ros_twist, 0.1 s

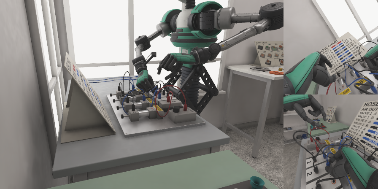R 354 295 68, -46 43 -78, 64 77 4, 1, tips 19 35 125, 16 57 127, 7 45 63, -10 42 56, -22 41 51. L 371 435 191, 57 -16 -81, -81 7 -59, 15, tips 15 -26 124, 15 -68 125, 6 -44 74, -10 -40 66, -21 -39 59. Base. Camera 698 1172 365, -28 -91 -31, -95 30 0

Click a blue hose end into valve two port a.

right_twist: {linear: {x: 0.003, y: 0.004, z: 0.041}, angular: {x: 0.00, y: 0.00, z: 0.00}}
right_gripper: {position: 0.000}
right_thumb: {thumb_x: 0.000, thumb_y: 0.000, thumb_z: 0.000}
right_index: {index_x: 0.000, index_y: 0.000, index_z: 0.000}
right_middle: {middle_x: 0.000, middle_y: 0.000, middle_z: 0.000}
right_ring: {ring_x: 0.000, ring_y: 0.000, ring_z: 0.000}
right_little: {little_x: 0.000, little_y: 0.000, little_z: 0.000}
left_twist: {linear: {x: 0.000, y: 0.000, z: 0.000}, angular: {x: 0.00, y: 0.00, z: 0.00}}
left_gripper: {position: 0.014}
left_thumb: {thumb_x: 0.000, thumb_y: 0.000, thumb_z: 0.000}
left_index: {index_x: 0.000, index_y: 0.000, index_z: 0.000}
left_middle: {middle_x: 0.000, middle_y: 0.000, middle_z: 0.000}
left_ring: {ring_x: 0.000, ring_y: 0.000, ring_z: 0.000}
left_little: {little_x: 0.000, little_y: 0.000, little_z: 0.000}
cmd_vel: {linear: {x: 0.000, y: 0.000}, angular: {z: 0.00}}
